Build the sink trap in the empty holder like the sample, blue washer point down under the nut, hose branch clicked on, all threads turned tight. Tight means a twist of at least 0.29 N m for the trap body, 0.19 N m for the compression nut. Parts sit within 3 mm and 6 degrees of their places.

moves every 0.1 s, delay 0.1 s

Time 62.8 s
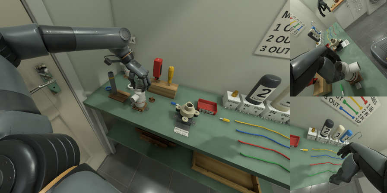C541 R614563294500600500585500552074t517501623i528592625m506592624r487540567e622526197 L495585367500600501414499551035t516479623i526428624m506427625r486458556e419522318

L500502500498558501500
L500502500498555501500
L500501500498548501500e536502518
L500501500499536502500t509449474r500499500
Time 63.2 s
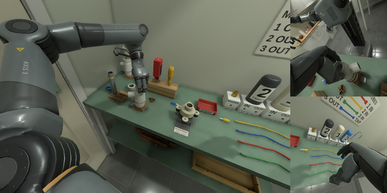C541 R614563294500600500585500552074t517501623i528592625m506592624r487540567e622526197 L495586367501600500476500597035t516479623i526428624m506427625r486458556e435523329

L500501499500527502500
L500501499500524501500
L500501500499524501500e516497503
L500501500499523501500
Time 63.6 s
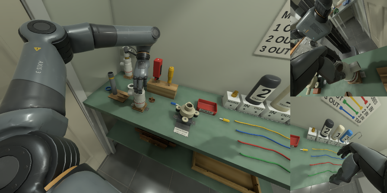C541 R615564294500600500585500552074t517501623i528592625m506592624r487540567e622527197 L495586367501600500514500599035t520479623i526428624m506428625r486457556e442524331

L500501500500523501500
L499501500500524501500
L498501500500522501500t500449475i498529490m500526488e508498501
L499500500500498500500
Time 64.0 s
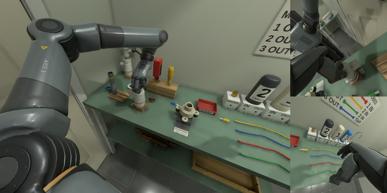C541 R614563294500600500585500552074t517501623i528592625m506592624r487540567e622526197 L495586367501600499544500590034t526479623i526427624m506430624r486457556e445523332

hold
L499500501t497449474
hold
hold
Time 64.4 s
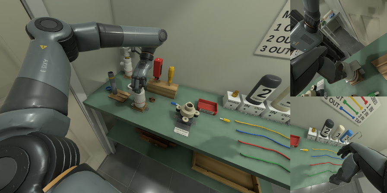C541 R615563294500600500585500552074t517501623i528592625m506592624r487540567e622526197 L495586367502600499535500594035t522479623i526427624m506428625r486457556e444523332

L500500500500503501500
L500500500500505500500t499449475
L500500500501505500500
L500500500501505500500
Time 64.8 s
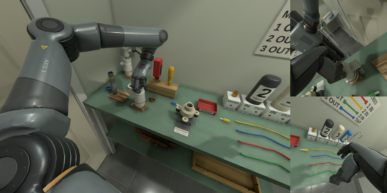C541 R614563294500600500585500552074t517501623i528592625m506592624r487540567e622526197 L495586367501600499538500593035t522479623i526427625m506429625r486457556e444523332

Lt497449475
L500500500500499500500
hold
hold
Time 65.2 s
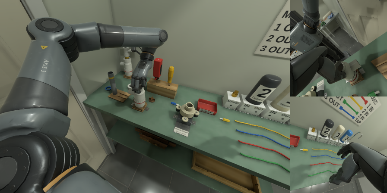C541 R614563294500600500585500552074t517501623i528592625m506592624r487540567e622526197 L495586367502600499536500593035t521479623i526427625m506428625r486457556e444523332

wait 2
Lt499460485i498522494m500521492
Lt498485497i500508499m500507498
Lt500501500i500499500m500499500
Lt500501500i500499500
Lt499501500i500498500m500498500
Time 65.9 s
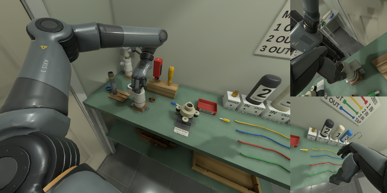C541 R614563294500600500585500552074t517501623i528592625m506592624r487540567e622526197 L495586367502600499537500593039t522482624i526425625m506427625r486457556e444523332

Lt499501500i500498500m500498500
L500500500500501500500t498505499i500495500m500494500r500501502
Lt497510500i501491500m500489500r500501505
Lt497507500i501493500m500493500r500501505
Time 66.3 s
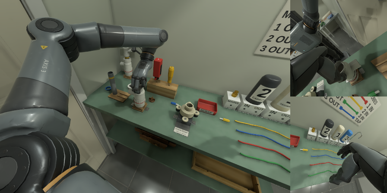C541 R614563294500600500585500552074t517501623i528592625m506592624r487540567e622526197 L495586367502600499538500593049t520486623i527420625m506421625r487458558e444523332

Lt497503500i500497500m500497500r500501505
Lt498499500i500502500r500501505
Lt499498500r500501504
Lr500501503
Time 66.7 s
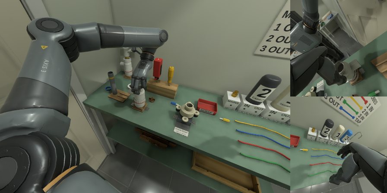C541 R614563294500600500585500552074t517501623i528592625m506592624r487540567e622526197 L495586367502600499538500593055t517489624i527418625m506418625r487459565e444523332

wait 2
Lr500500501
L499498500
L499490500
L500482500500498500500
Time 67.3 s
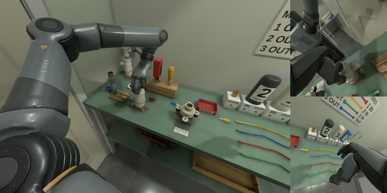C541 R614563294500600500585500552074t517501623i528592625m506592624r487540567e622526197 L495584367502600499538500593053t517488624i527418625m506418625r487460567e444523332

L499478501500491500500
L497478502500483500500
L491482506501475500500e489493494
L486485510501469501500e485495493
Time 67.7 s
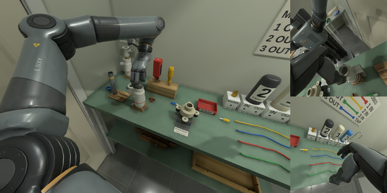C541 R614563294500600500585500552074t517501623i528592625m506592624r487540567e622526197 L493575368502600500515500599053t517488624i527418625m506418625r487460567e441520330

L482489513500465500500e481498492
L480494514500464500500e478500491
L478496516500464500500e476501490
L478497516501464500500e475502489
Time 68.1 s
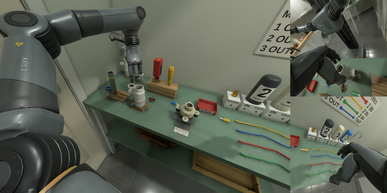C541 R614563294500600500585500552074t517501623i528592625m506592624r487540567e622526197 L485572374501600501463500593053t517488624i527418625m506418625r487460567e432520326

L478497515501464500500e474502487
L478497515500464500500e475502486
L478497515500464500500
L478497516500464501500
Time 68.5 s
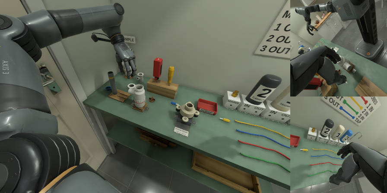C541 R614563294500600500585500552074t517501623i528592625m506592624r487540567e622526197 L476571381500600501420500560053t517488624i527418625m506418625r487460567e422521320

L478497516501465501500
L478497516501465500500
L478497515501464500500
L479497515501464500500
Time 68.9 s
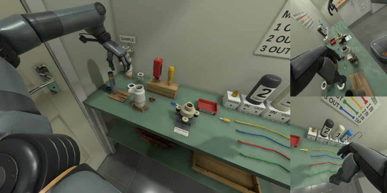C541 R614563294500600500585500552074t517501623i528592625m506592624r487540567e622526197 L466569388499600501401499512053t517488624i527418625m506418625r487460567e411524312

L479497515501464500500
L480497514500466500500
L482497512500470500500
L485498511501475500500
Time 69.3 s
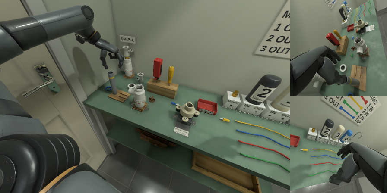C541 R615563294500600500585500552074t517501623i528592625m506592624r487540567e622526197 L458568394499600500407499462053t517488624i527418625m506418625r487460567e404527305

L489499508501481500500
L493499505500487500500
L496499503500494500500
L499500501500498500500
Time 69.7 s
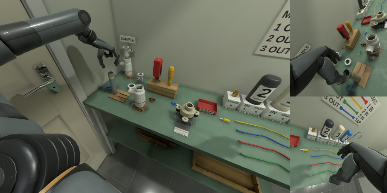C541 R614563294500600500585500552074t517501623i528592625m506592624r487540567e622526197 L454568396499600500417500444053t517488624i527418625m506418625r487460567e402529303

L500500500
hold
L500501499t500497500i500503500m500503500
L499507499t500495500i500502500
L497514498500499500500t501477496i499511498m500511497r500500498
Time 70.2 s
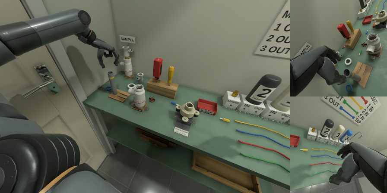C541 R614563294500600500585500552074t517501623i528592625m506592624r487540567e622526197 L454568396500600500417500444051t517487624i527420625m506419625r487460567e402529302

L497520498500498499500t500497500i500503500m500503500r500501500
L498524498t501483497i499510499m500510498r500500499
L499522499t499509501i500497500m500497501r500500501
L500518500i500497500
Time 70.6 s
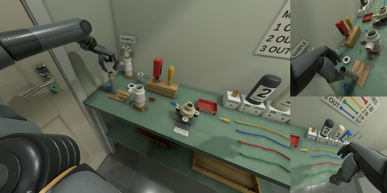C541 R614563294500600500585500552074t517501623i528592625m506592624r487540567e622526197 L453577395500600500418500442028t517473622i526428624m506428624r487460566e401530301

L500514500t499512502
L500511500
L500506500t500502500
hold
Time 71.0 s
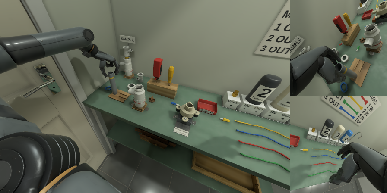C541 R614563294500600500585500552074t517501623i528592625m506592624r487540567e622526197 L453583396500600500418500442044t516484624i526423624m506423624r487460567e400530301

hold
hold
hold
hold
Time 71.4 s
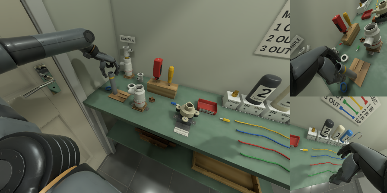C541 R614563294500600500585500552074t517501623i528592625m506592624r487540567e622526197 L453583396500600500418500442044t516484623i526423624m506423624r487460567e400530301

hold
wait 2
Lt500496500i500503500m500504500
Lt500495500i500505500m500505500
hold
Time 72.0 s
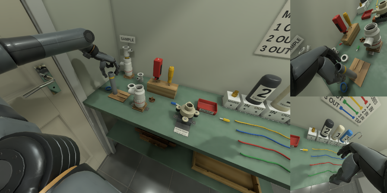C541 R614563294500600500585500552074t517501623i528592625m506592624r487540567e622526197 L453583396500600500418500442041t516482623i526425624m506425624r487460567e400530301

Lt500496500i500504500m500505500
Lt500497500i500504500m500505500
Lt500497500i500504500
Lt500497500i500504500m500505500
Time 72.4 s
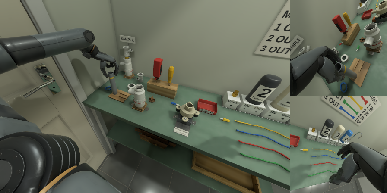C541 R614563294500600500585500552074t517501623i528592625m506592624r487540567e622526197 L453583396500600500418500442030t516478623i526430624m506431624r487460567e400530301

Lt500496500i500504500m500505500
Lt500501500i500504500
Lt501496499i500501499m500501499
Lt501488498i500503499m500503498r500500498
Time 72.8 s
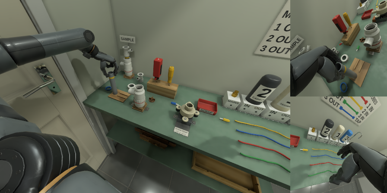C541 R614563294500600500585500552074t517501623i528592625m506592624r487540567e622526197 L453583396500600500418500442027t516478624i525434625m506435625r487460567e400530301

Lt502481495i500506498m500506497r500500497
L500497499t501482495i499508498m500507497
L500490499t501483496i499510498m500509497r500500497
L500481500r500500497
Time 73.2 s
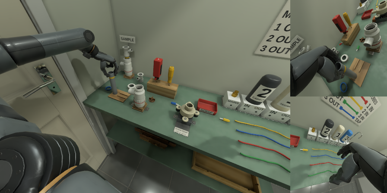C541 R614563294500600500585500552074t517501623i528592625m506592624r487540567e622526197 L453582395500600500418500442024t517474623i525433624m506434624r487460564e400530301

L501472503500502500500t502484496
L504469506500504501500r500500497
L510470511500507501500
L517474516500509500500e522483522
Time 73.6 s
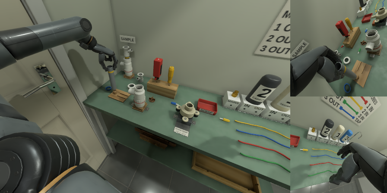C541 R614563294500600500585500552074t517501623i528592625m506592624r487540567e622526197 L454570397500600501416500446024t516474623i525433625m506435624r487460560e404528305

L524478517500510500500r500499497
L528479512500510500500
L530483502499511500500
L531482492500511500500
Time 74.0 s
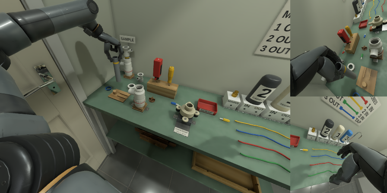C541 R614563294500600500585500552074t517501623i528592625m506592624r487540567e622526197 L464561403500600500409500459024t516474623i525433625m506435624r487459557e414521313

L533481481500511500500r500499499
L534481470500511500500
L534482462500510500500
L532484458500509500500
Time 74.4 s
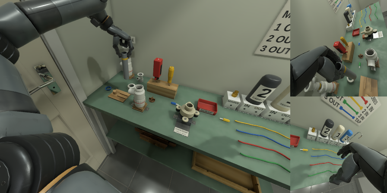C541 R614563294500600500585500552074t517501623i528592625m506592624r487540567e622526197 L479553393500600500403500475024t516474623i525433625m506435624r487458556e414520313

L529486456500508499500
L525488458500507499500e492498490
L521490463499506500500
L517492469499505500500
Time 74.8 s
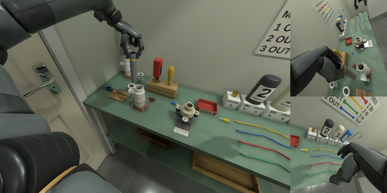C541 R615563294500600500585500552074t517501623i528592625m506592624r487540567e622526197 L491548376500600501401500486024t516474623i525433625m506435624r486458556e411519309

L512495477
L507497486500502499500
L503499493
L501500498499501500500
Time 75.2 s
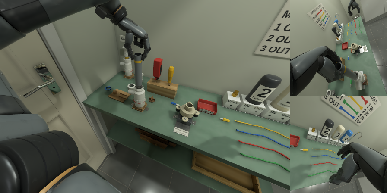C541 R614563294500600500585500552074t517501623i528592625m506592624r487540567e622526197 L495546367500600501400500490024t516474623i525433625m506435624r486458556e410520308

hold
hold
L499501500499500499500
L498502499498500499500
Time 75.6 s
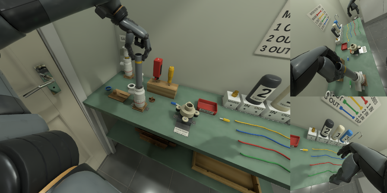C541 R614563294500600500585500552074t517501623i528592625m506592624r487540567e622526197 L496546367500600500400500491024t516474623i525433625m506435624r486458556e410519308

L498503500498500499500
L499503500
L500503500
L500504500
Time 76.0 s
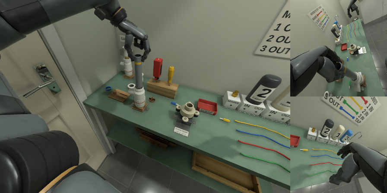C541 R614563294500600500585500552074t517501623i528592625m506592624r487540567e622526197 L495547366501600498400501491024t516474623i525433625m506435624r486458556e410520308

L500504500
L500505500
L500508499
L499511499
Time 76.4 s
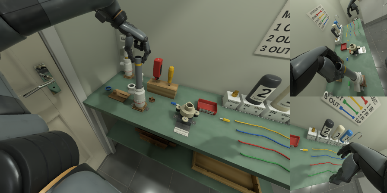C541 R614563294500600500585500552074t517501623i528592625m506592624r487540567e622526197 L495549367501600498400501491024t516474623i525433625m506435624r486458556e409521308

L499515500
L500520500
L500524500
L500525500
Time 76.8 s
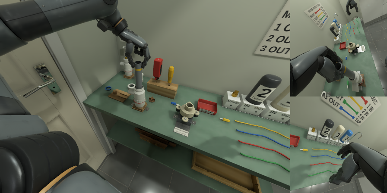C541 R614563294500600500585500552074t517501623i528592625m506592624r487540567e622526197 L495557367501600498400501491024t516474623i525433625m506435624r486458556e408522307

L500524500
L500524499
L499524499
L500522500
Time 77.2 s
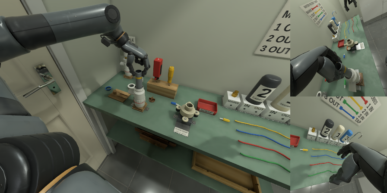C541 R614563294500600500585500552074t517501623i528592625m506592624r487540567e622526197 L495567367501600498400501491024t516474623i525433625m506435624r486458556e407524307

L500518500m500507498r500499500
L500513499
L500509499
L500505500
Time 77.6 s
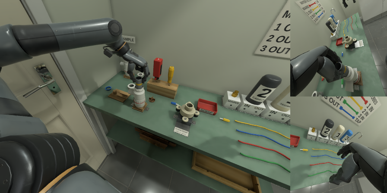C541 R614563294500600500585500552074t517501623i528592625m506592624r487540567e622526197 L495575366501600498400501491024t516474623i525433625m506435624r486457556e406525307

L500503500
L500501500
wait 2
Lt501491498i500505499m500504499
Lt500500499i500501500m500501500
Lt500501500i500499500m500499500
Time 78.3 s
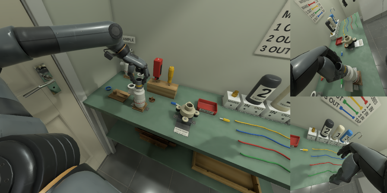C541 R614563294500600500585500552074t517501623i528592625m506592624r487540567e622526197 L495576367501600498400501491025t516475623i525433625m506434625r486457556e407525307

Lt500501500i500498500m500498500
Lt500501500i500497500m500497500
Lt500502500i500497500m500497500
Lt501508500i501492500m500490500r500502504
Lt501509500i501490500m500489500r500503506
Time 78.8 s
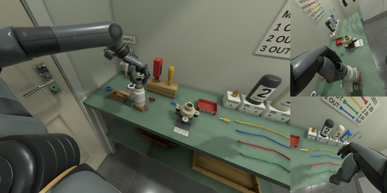C541 R614563294500600500585500552074t517501623i528592625m506592624r487540567e622526197 L495576367501600498400501491031t516478623i526429625m506431625r486457556e407525307

Li501492500r500503507
Lr500501506
Lr500500504
Lr500500503
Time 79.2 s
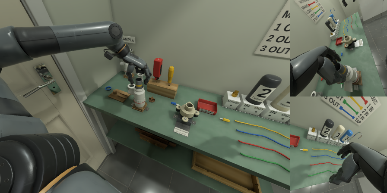C541 R614563294500600500585500552074t517501623i528592625m506592624r487540567e622526197 L495576367501600498400501491049t517486623i527420625m506421625r487460564e407525307

hold
Lr500500501
L500495500
L500485500
L498477502500497500500
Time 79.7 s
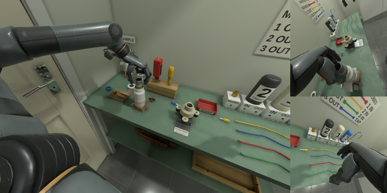C541 R614563294500600500585500552074t517501623i528592625m506592624r487540567e622526197 L495574366501600498400501491049t517486623i527420625m506421625r487460567e407525307

L495475504500492500500
L490481507500487500500
L484492512500484500500
L477505518500480500500
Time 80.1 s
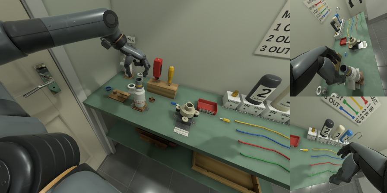C541 R614563294500600500585500552074t517501623i528592625m506592624r487540567e622526197 L492565369502600498403501477049t517486623i527420625m506421625r487460567e404526305

L469515523500474501500
L463522527500469501500
L459525531501465501500
L457527533501463501500
